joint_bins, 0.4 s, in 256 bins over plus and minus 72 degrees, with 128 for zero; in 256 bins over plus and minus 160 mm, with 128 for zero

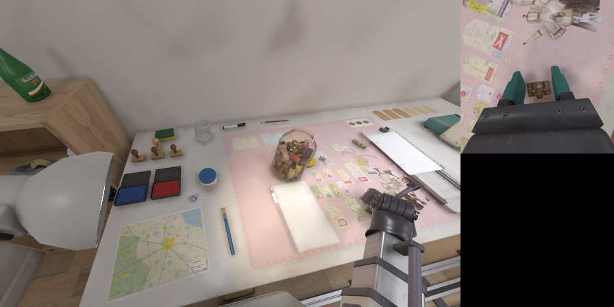R joints -41 48 54 -12 -47 -163, 541 388 22, 61 33 -72, 47 -88 0, 48. Torso joints 434. Base. Camera -32 246 561, 12 65 -75, 98 -19 0

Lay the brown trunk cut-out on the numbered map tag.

128 127 126 126 130 129 111 128 128 128 128
